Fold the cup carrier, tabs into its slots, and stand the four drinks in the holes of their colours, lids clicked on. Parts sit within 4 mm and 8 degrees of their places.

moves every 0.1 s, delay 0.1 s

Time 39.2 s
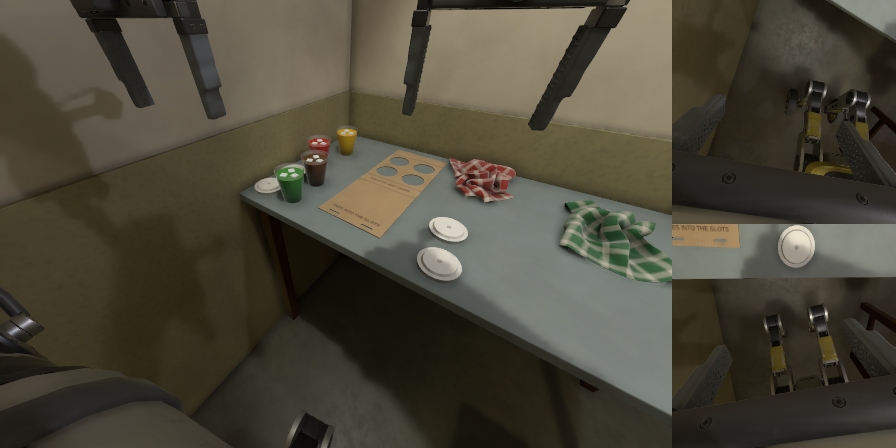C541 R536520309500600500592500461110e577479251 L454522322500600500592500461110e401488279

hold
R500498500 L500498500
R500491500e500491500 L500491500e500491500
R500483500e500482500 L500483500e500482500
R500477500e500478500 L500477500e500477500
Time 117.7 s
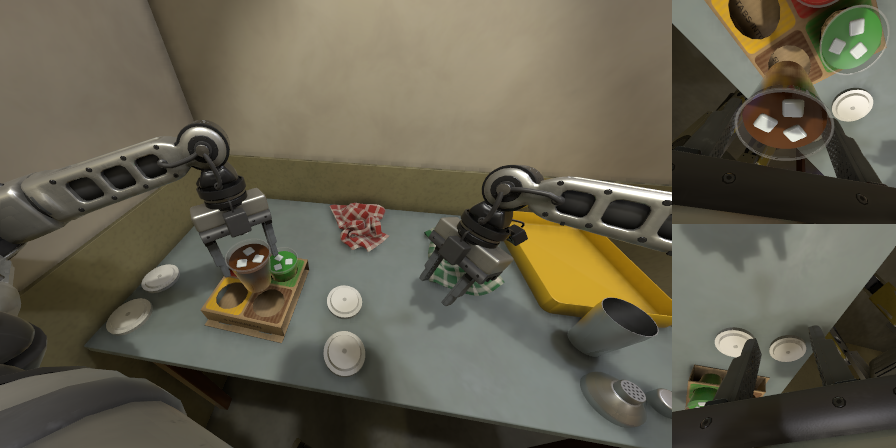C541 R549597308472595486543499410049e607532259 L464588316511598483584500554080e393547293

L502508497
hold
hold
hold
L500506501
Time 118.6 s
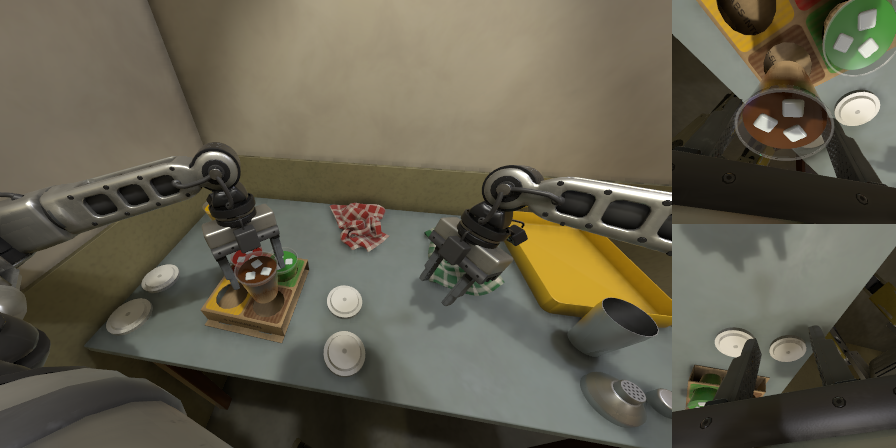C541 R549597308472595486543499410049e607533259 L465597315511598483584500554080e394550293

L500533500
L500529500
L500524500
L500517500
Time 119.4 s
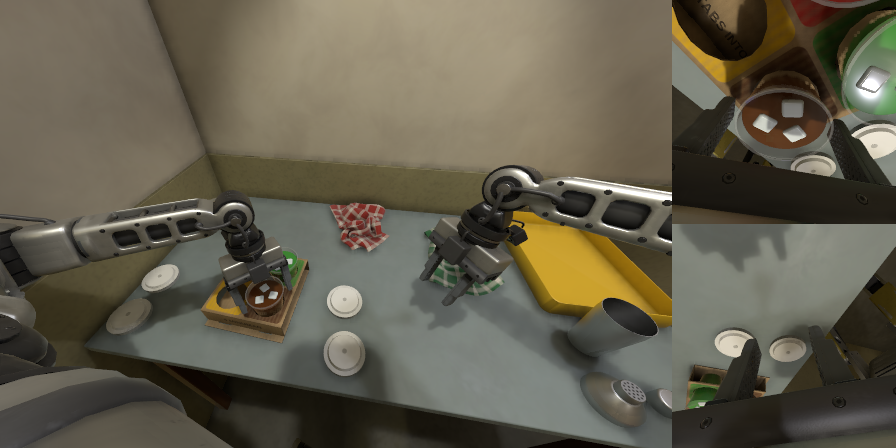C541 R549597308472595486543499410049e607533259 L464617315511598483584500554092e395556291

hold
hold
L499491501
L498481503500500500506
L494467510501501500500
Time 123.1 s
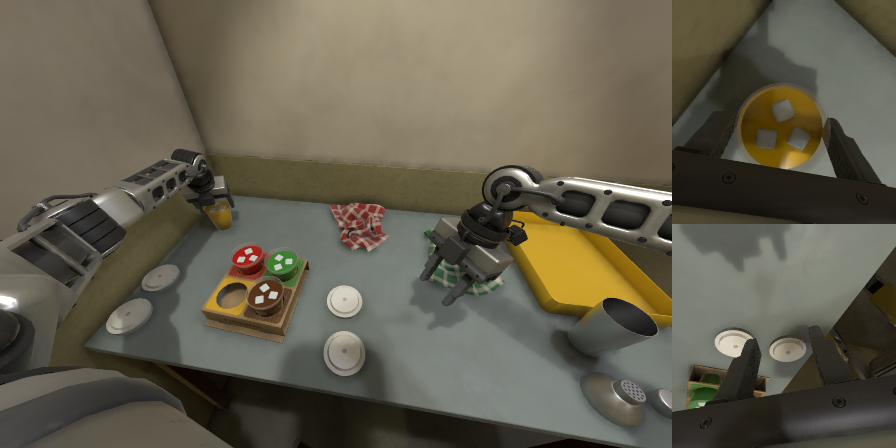C541 R549597308472595486543499410049e607533259 L406617399487591539595500530080e410558306

hold
L500500500500500500496
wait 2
L502493496
L504486490500499500500
L510479477500498499500
L516477464500497499500
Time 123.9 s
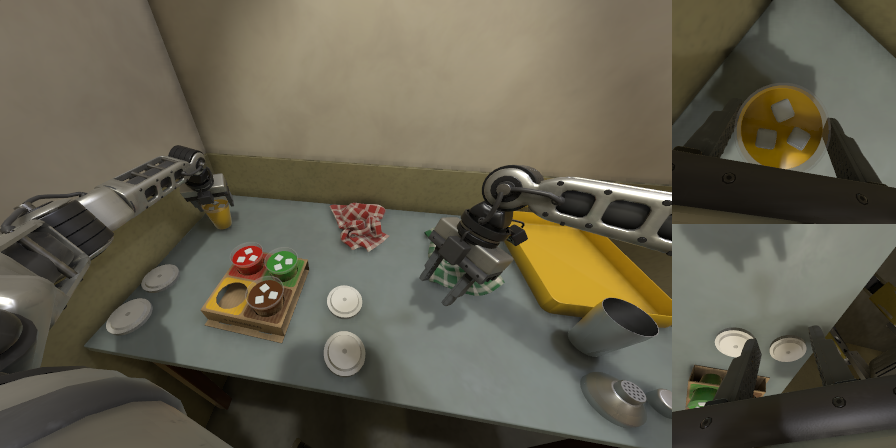C541 R549597308472595486543499410049e607532259 L407613396487591539595500531080e407557304

L520477456500496500500
L523479453500495500500
L523480452500495500500
L523479452499496499500
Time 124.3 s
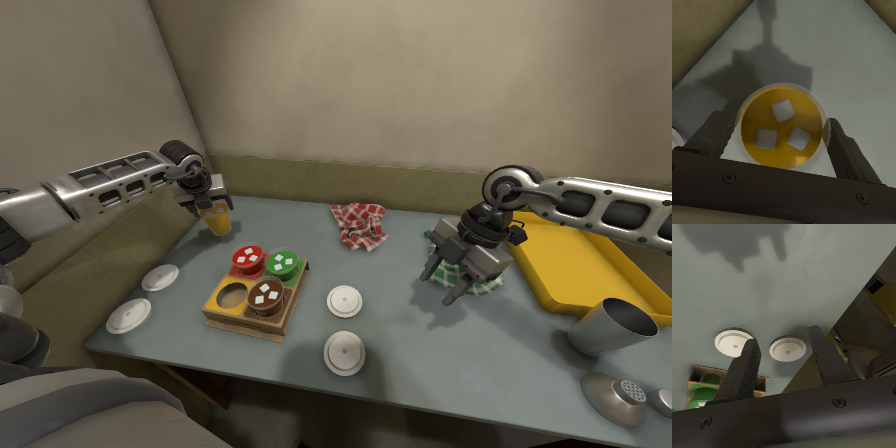C541 R549597308472595486543499410049e607533259 L416604377484591538593500537080e393549292

L523479452499496499500
L523480452500495500500
L522480452500495500500
L522480453500495500500
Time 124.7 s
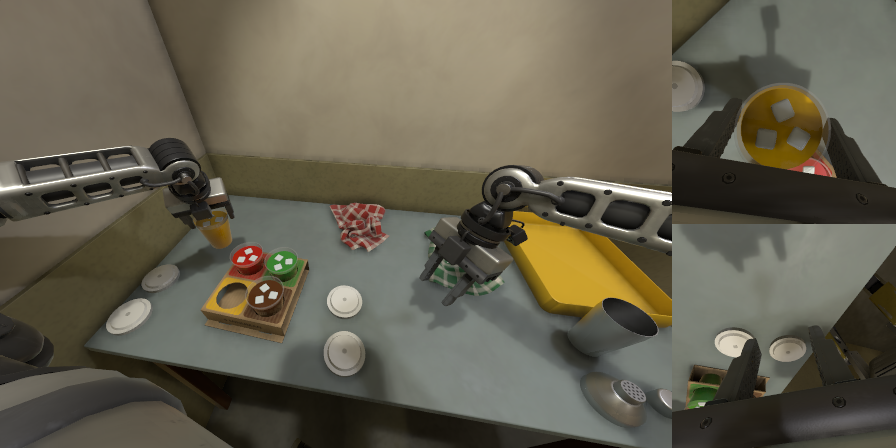C541 R549597308472595486543499410049e607533259 L425596356482591537590500543080e386537284

L523480453499495500500
L523479453500495499500
L522479453500495499500
L521483455500495500500
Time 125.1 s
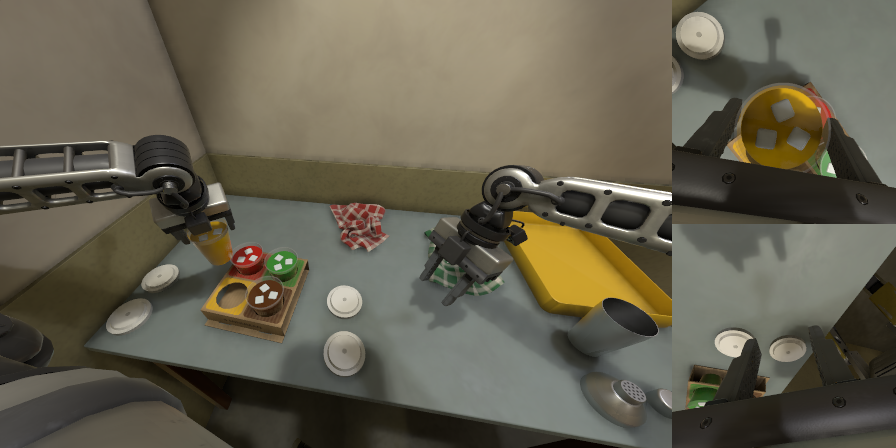C541 R549597308472595486543499410049e607533259 L435587335480591536587500550080e384529280

L516496469500496500500
L509509484500497500500
L503516494
L499516497
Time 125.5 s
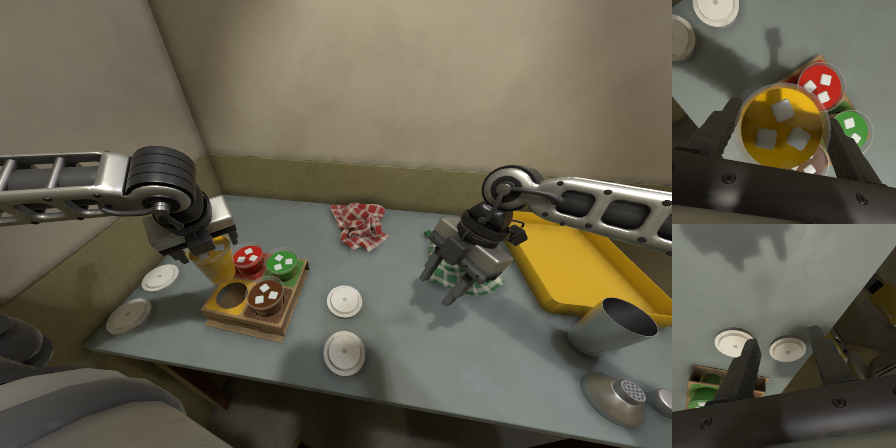C541 R549597308472595486543499410049e607533259 L440587324478591534584500554080e385531281

L499509499
hold
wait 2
L500499500
L500503500
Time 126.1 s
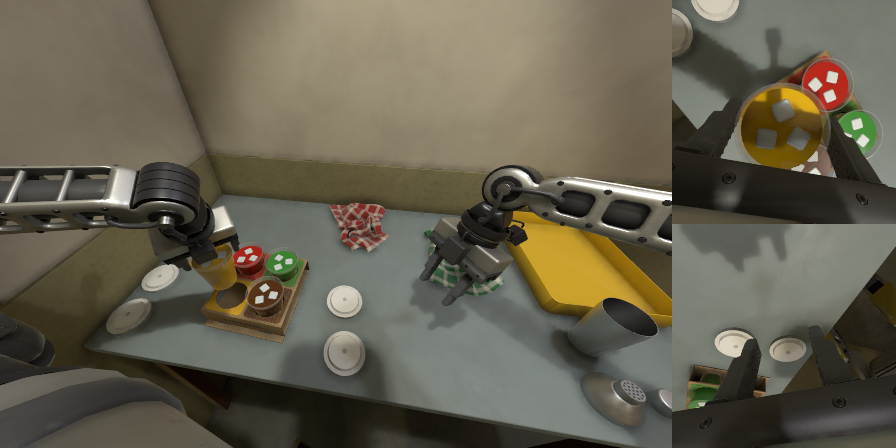C541 R549597308472595486543499410049e607532259 L440591323478591534584500554080e385531281

L500509500
L500518499
L500528499
L501533500
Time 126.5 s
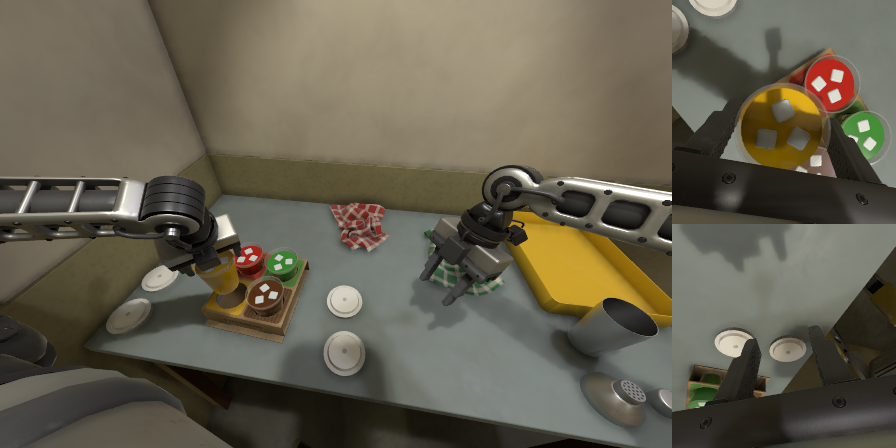C541 R549597308472595486543499410049e607533259 L440597323478591535584500554080e385532282

L500534500
L500531499
L500526499
L500520499
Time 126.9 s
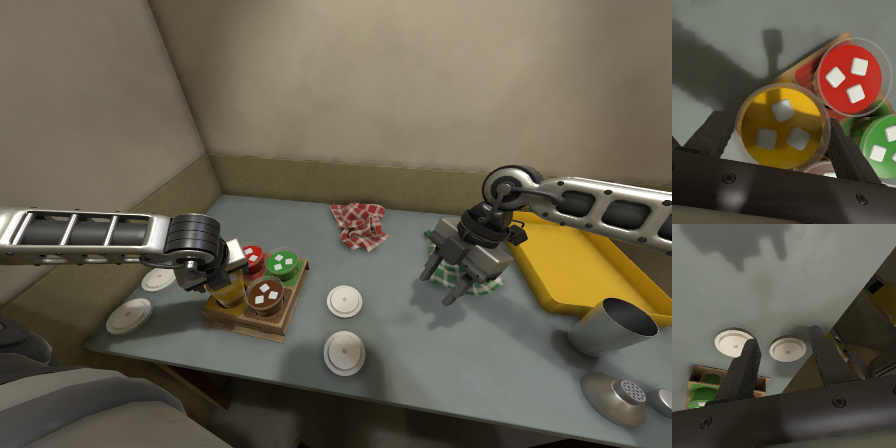C541 R549597308472595486543499410049e607533259 L440611323478591534584500554080e386539284

L501513500
L500507500500500500512
L500503500
hold
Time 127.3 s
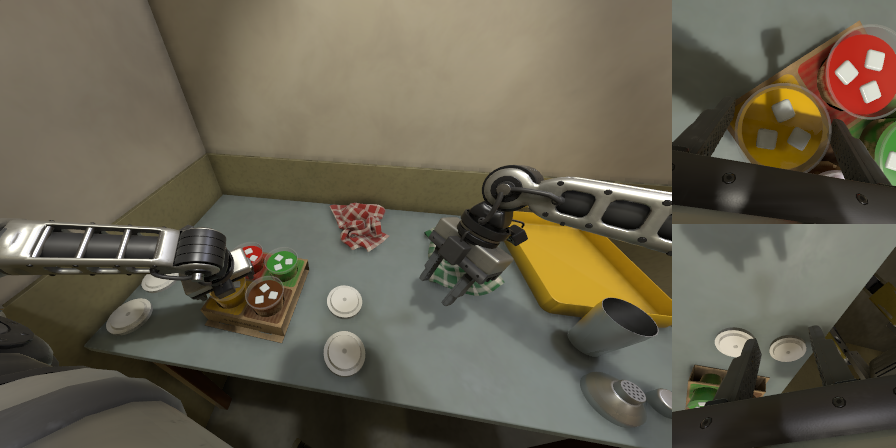C541 R549597308472595486543499410049e607533259 L440616323478591535584500554092e387543284

hold
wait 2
L500492501
L501483503
L503468510
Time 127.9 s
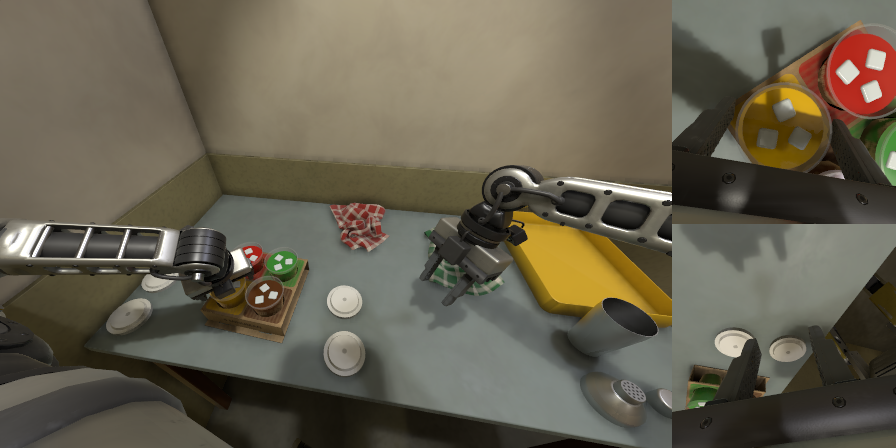C541 R549597308472595486543499410049e607533259 L440615323478591534584500554092e387542284

L504456517
L505446517
L506443512
L511445504499500499500
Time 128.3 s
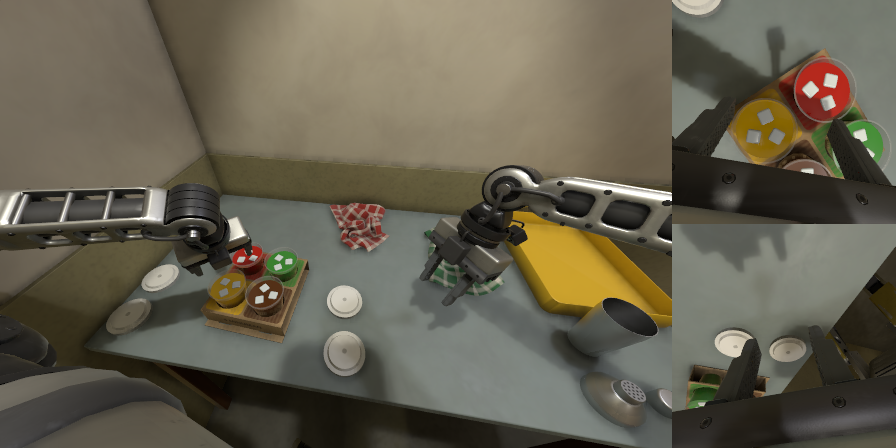C541 R549597308472595486543499410049e607533259 L442597329478591535584500554092e387539285

L518453498498501499508
L531476491495503498500e526527531
L543501485493504497500e531524535
L546522481492505497500e531515531
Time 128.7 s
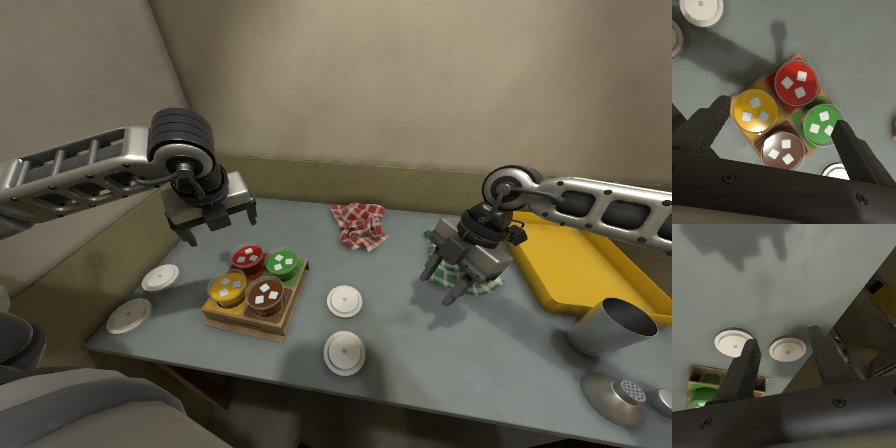C541 R549597308472595486543499410049e607533259 L450579329480593532585500552100e393545293

L545534481492506497500e526508525
L544539487492506496500e527507522
L545539495492505495500
L546539500492505495500
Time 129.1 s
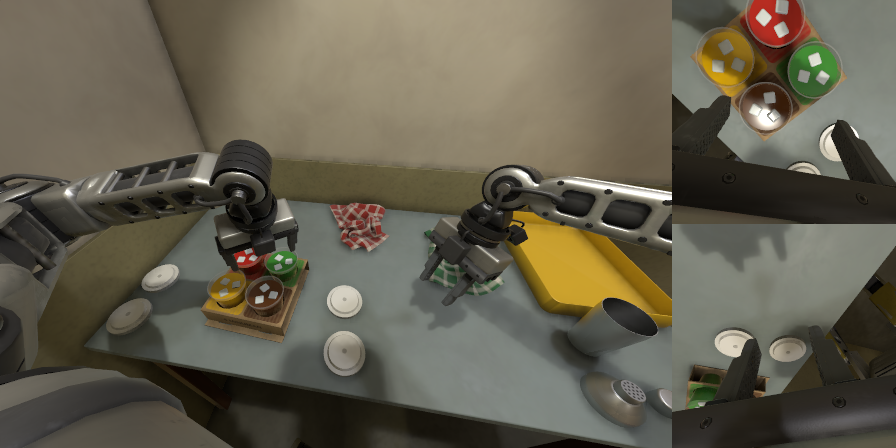C541 R549597308473595486543499410049e607532259 L469591321487597522589502545100e405550305

L547540503492506496500
L547539504492506496500
L547538504492505496500
L544536504493505496500
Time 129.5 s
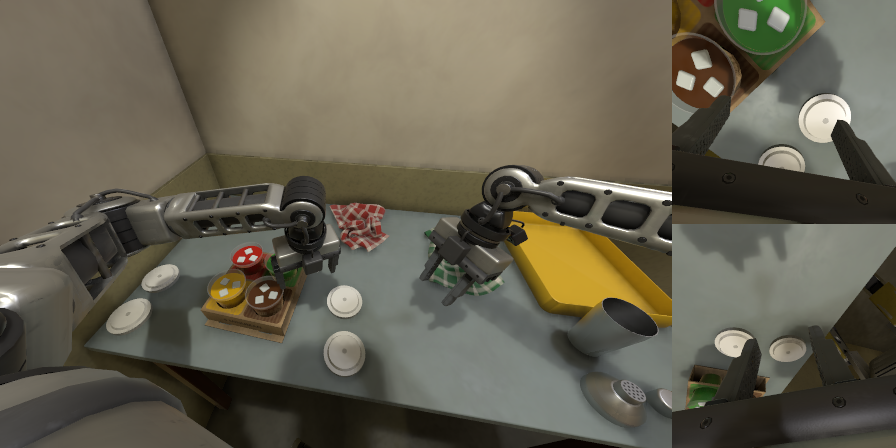C541 R549597308472595486543499410049e607532259 L489608322494599510593502538100e421561311

L540533504494505496500
L529524503495503497500
L518514502497502498500
L508506501499501498500
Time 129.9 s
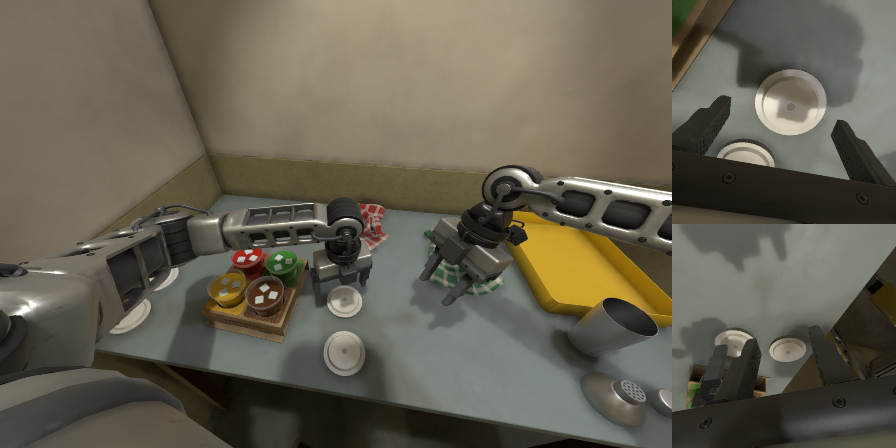C541 R549597308472595486543499410049e607532259 L506622323498600501595501531100e435568313

hold
hold
hold
L500505500
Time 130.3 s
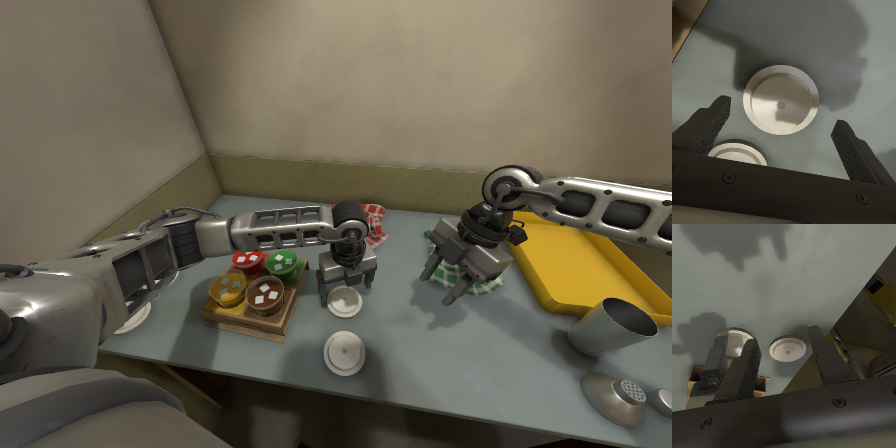C541 R549597308472595486543499410049e607533259 L508623324500600500595500531100e437569313

L499511499
L498517499
L498520499
L499518499
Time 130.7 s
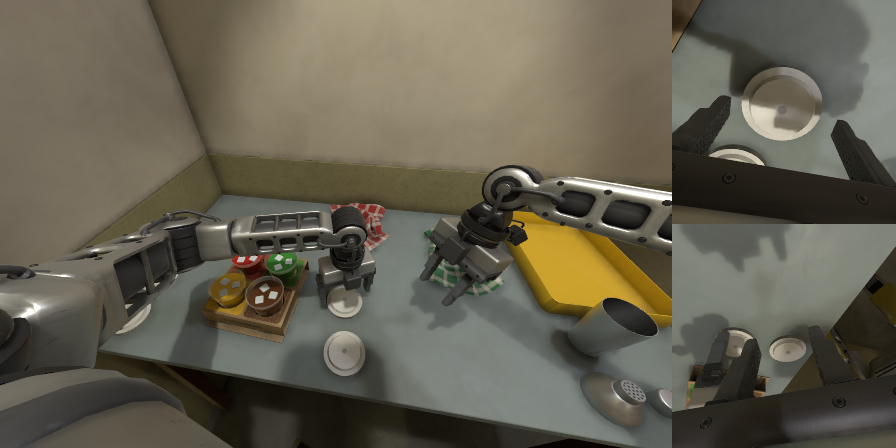C541 R549597308472595486543499410049e607533259 L508627324500600500595500531100e436570312

L500513499
L500506500
L500502500
hold
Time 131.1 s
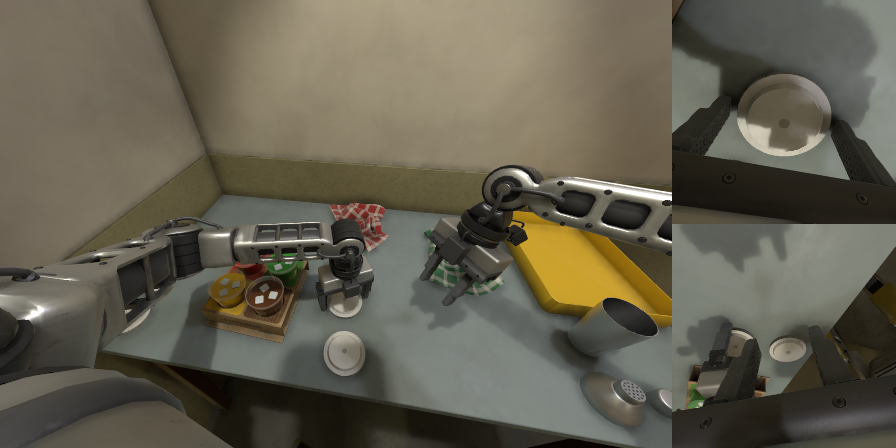C541 R549597308472595486543499410049e607532259 L507633323500600500595500531100e436572311

L500500500500500500484
hold
hold
L500500500500500500495
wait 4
L500492500
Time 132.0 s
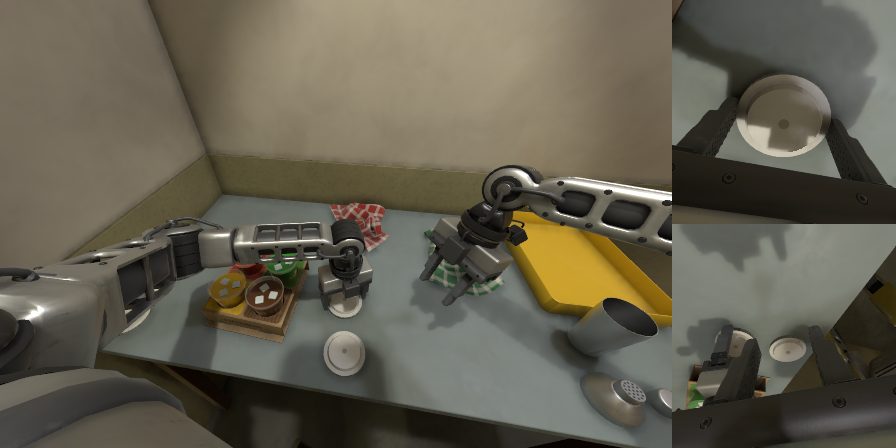C541 R549597308472595486543499410049e607532259 L507633323500600500595500531087e436572311

L500481500
L499464500
L494451500500499500500
L480449501500498500500
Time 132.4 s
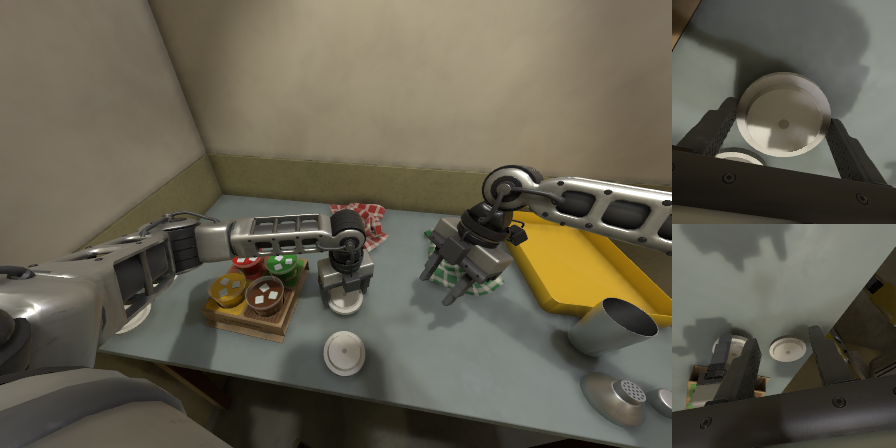C541 R549597308472595486543499410049e607533259 L507625323500600500595500531087e436569312

L464456501499496500500
L449471501499494501500
L440486501500493501500
L436495501500493500500
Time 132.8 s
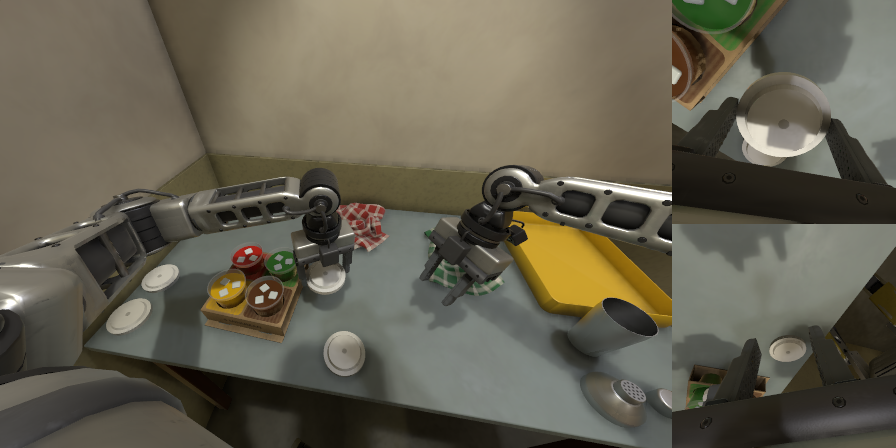C541 R549597308472595486543499410049e607533259 L493606324500600500593500536087e422560312

L435498502500493500500
L435498502499493501500
L436498501499493501500
L439498501500493500500
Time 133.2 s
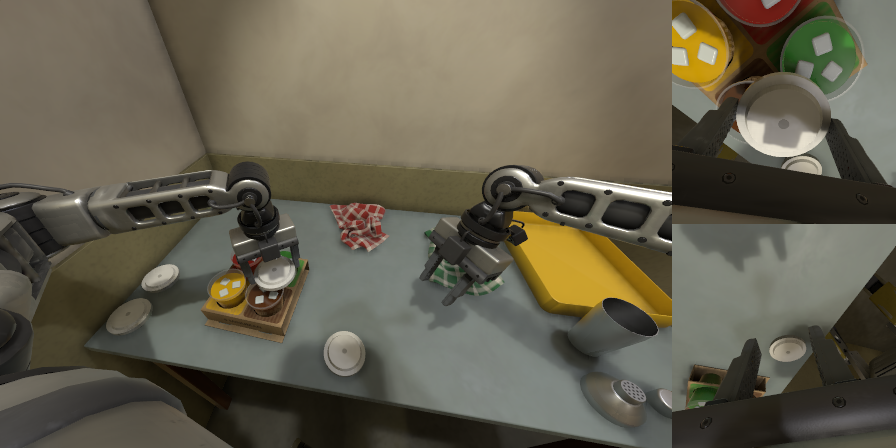C541 R549597308472595486543499410049e607533259 L465605324500600500589500546087e398549298

L444498501500494500500
L458499501500496501500
L474499501500497501500
L488500501
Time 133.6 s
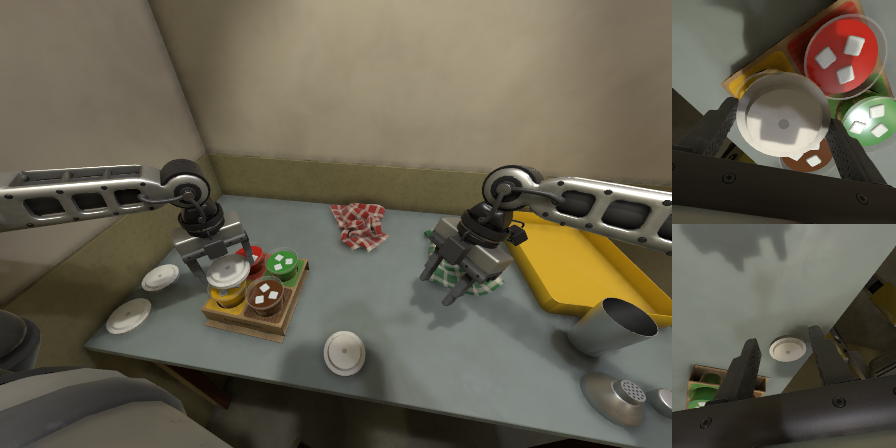C541 R549597308472595486543500410049e607533259 L442604325500600500585500553087e385534283

L496500500
hold
L500500500
L500501500
L502504498497500498500
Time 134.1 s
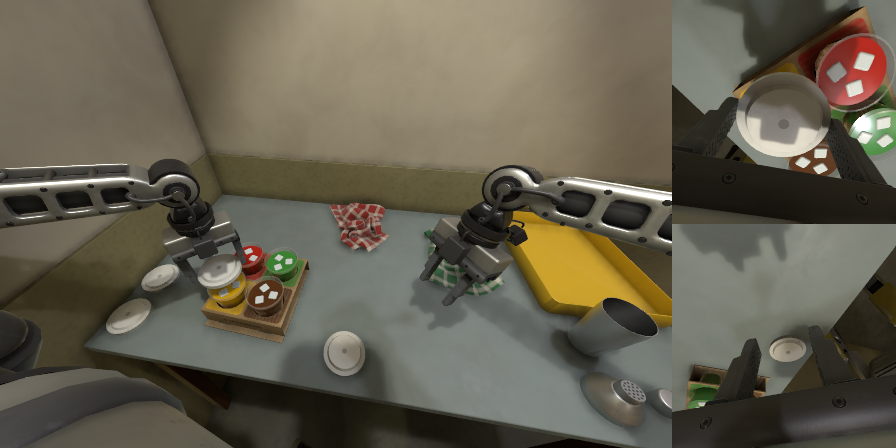C541 R549597308472595486543499410049e607533259 L439604325500600500584500554087e384532281

L504508496495500496500
L505510495494500495500
L504510495494500495500
L502508496
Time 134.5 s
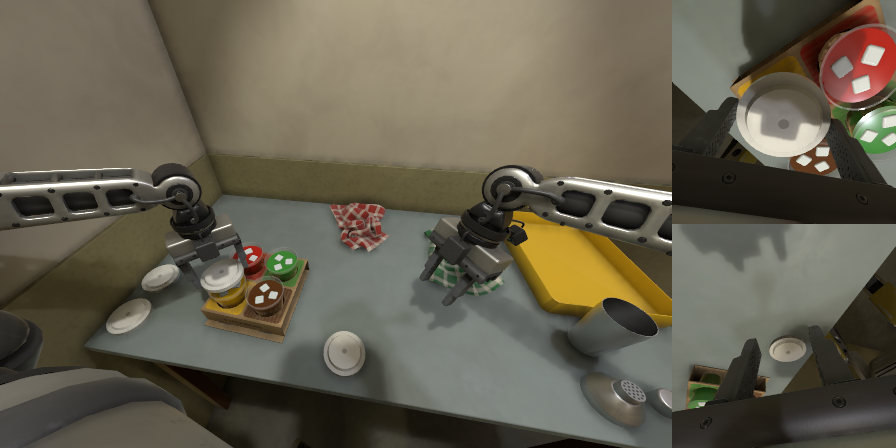C541 R549597308472595486543499410049e607532259 L440607323504600494584500554087e385533282

L501505498
L502502498
L502501497
L501502497503500502500
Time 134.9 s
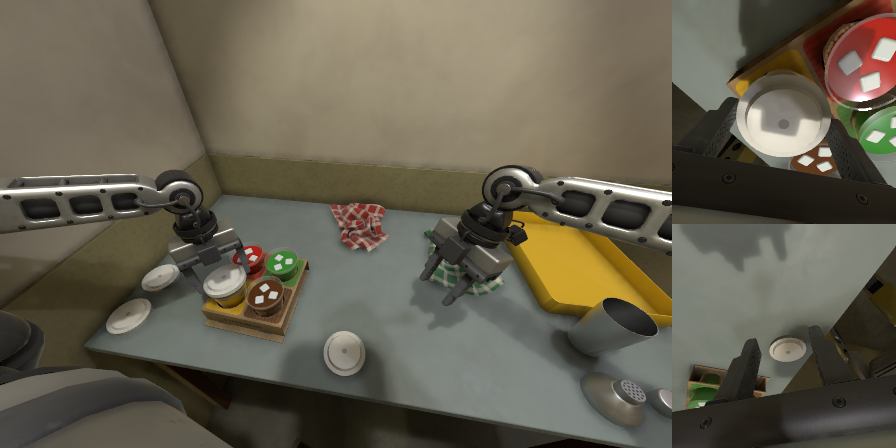C541 R549597308472595486543499410049e607533259 L441609322507599491584499554087e385534282

L500503499506500504500
L500504500507500505500
L500504501506500504500
L500503501
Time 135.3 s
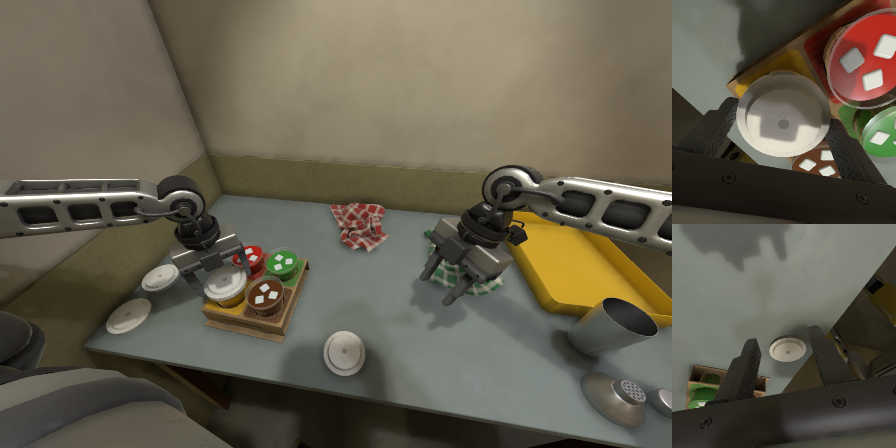C541 R549597308472595486543499410049e607533259 L441610321502600498584500554087e385534282

L500502500
hold
hold
hold
